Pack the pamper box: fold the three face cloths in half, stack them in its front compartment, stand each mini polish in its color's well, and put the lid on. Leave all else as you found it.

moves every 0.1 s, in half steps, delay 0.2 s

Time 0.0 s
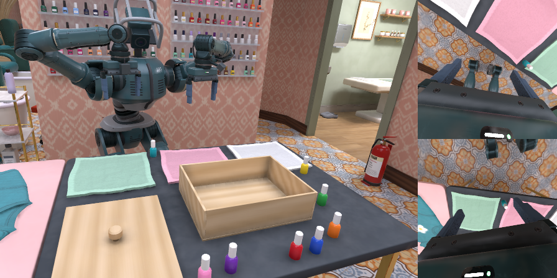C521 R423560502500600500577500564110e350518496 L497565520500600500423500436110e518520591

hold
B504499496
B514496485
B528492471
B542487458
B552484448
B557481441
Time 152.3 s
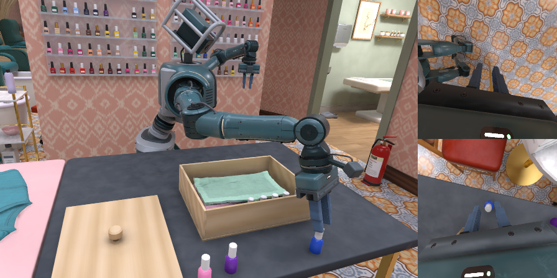C521 R568598375521595478429500430032e496557430 L557569628500600500600500499023e517536689

R500522500
R500516500
hold
R500500500
hold
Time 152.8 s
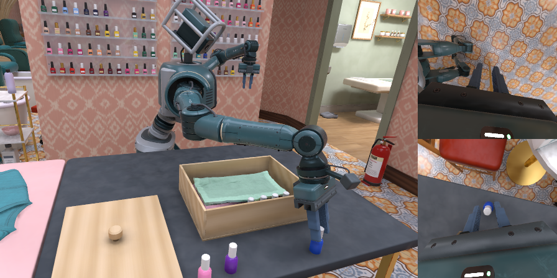C521 R568603375521595478429500430032e495558430 L557569628500600500600500499023e517536689

R500500500500500500496
R500500500
R500500500500500500496
hold
R500500500500500500496
hold
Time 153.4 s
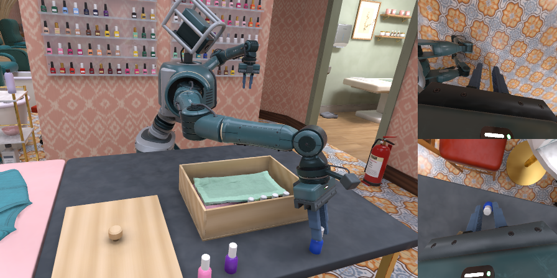C521 R568603375521595478429500430024e495558430 L557569628500600500600500499023e517536689

R500500500500500500496
hold
R500500500500500500496
hold
R500500500500500500496
R500500500500500500505
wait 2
R499468501
R499436501
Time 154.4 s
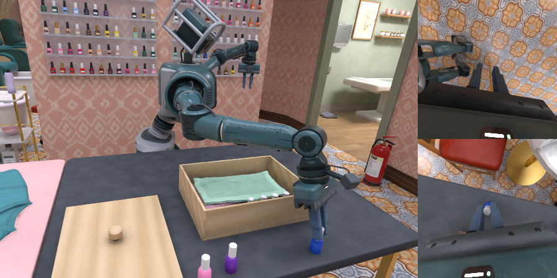C521 R568603375521595478429500430015e495558430 L557569628500600500600500499023e517536689

R497420503500502500500
R493426504500506500500
R486436505500506500500
R475446512500506500500
R458460519500510500500
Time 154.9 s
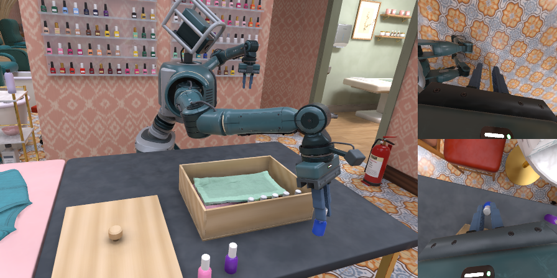C521 R567589376521595478428500431015e497556430 L557569628500600500600500499023e517536689

R444474527500514500500
R429488532501516499500
R422494536501518499500
R417496540503518500500e413506503
R417498540501516501500e416510509
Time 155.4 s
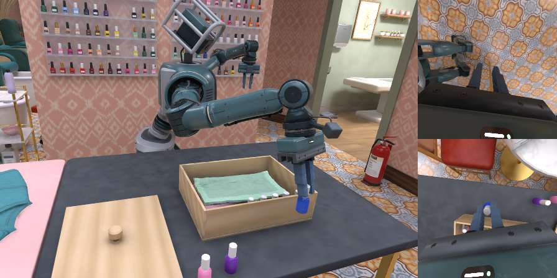C521 R556579381519595475421500439015e484555429 L557569628500600500600500499023e517536689

R419498539501516501500e419510515
R419498539501518501500e420506519
R425506536503518500500e428506519
R436516531501516499500e435508521
R455534522500510500500e450510519 Le500500500
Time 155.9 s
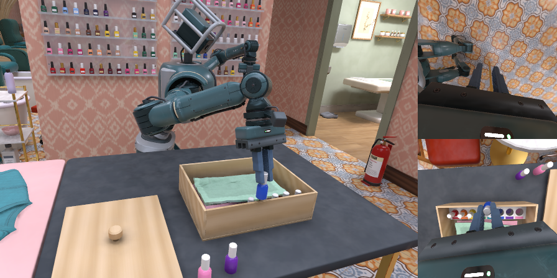C521 R534578391515595472412500452015e462556432 L557569628500600500600500499023e517536689

R471548513501504501500
R487550506
R496544501
R500532500
R500522500
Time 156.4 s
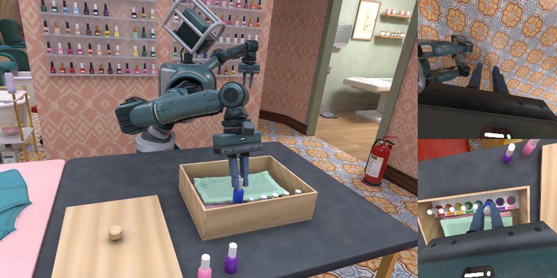C521 R523587397513595472409500459015e450558437 L557569628500600500600500499023e517536689

R500510500
hold
hold
R500504497
R502510496
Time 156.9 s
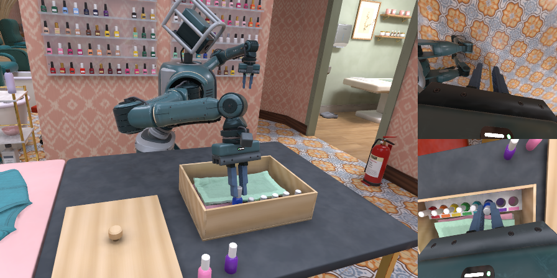C521 R523592397513595472409500459015e448558437 L557569628500600500600500499023e517536689

R502514496
R501516499
R500516500
R500518500
R500518500
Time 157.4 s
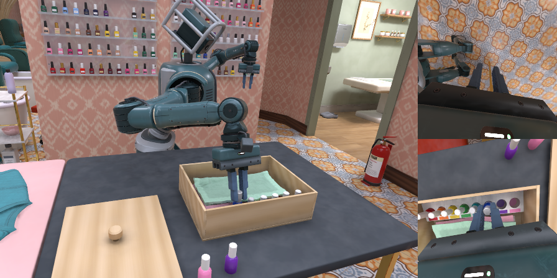C521 R524595396513595472409500459015e448558438 L557569628500600500600500499023e517536689

R500516500e499508501
R499516501
R500516500
R500512500
R500506500
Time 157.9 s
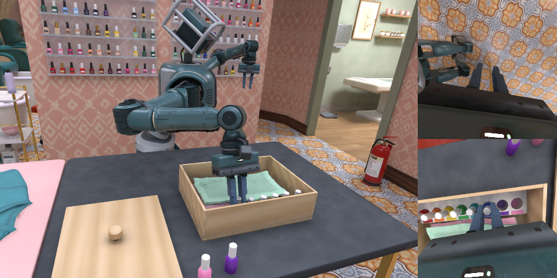C521 R524600396513595472409500459015e448559438 L557569628500600500600500499023e517536689

hold
R500500500
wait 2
R500500500500500500510
R500500500500500500507
hold
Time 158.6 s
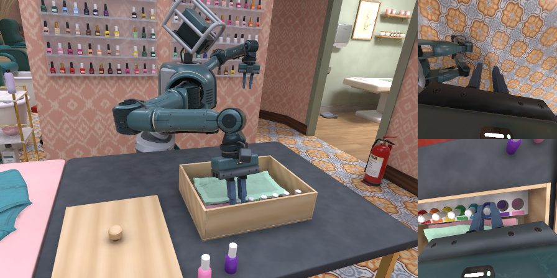C521 R524601396513595472409500459016e447559438 L557569628500600500600500499023e517536689

hold
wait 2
R500490500
R500474500
R500454500
R500438500
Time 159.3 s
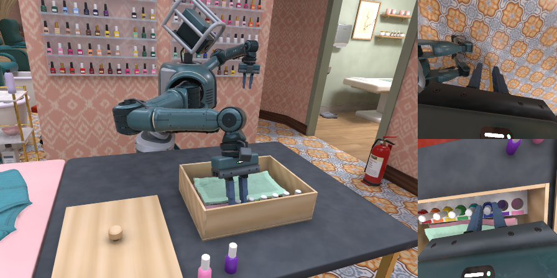C521 R524600396513595472409500459022e447559438 L557569628500600500600500499023e517536689

R500444500e513500494
R500470500
hold
hold
hold
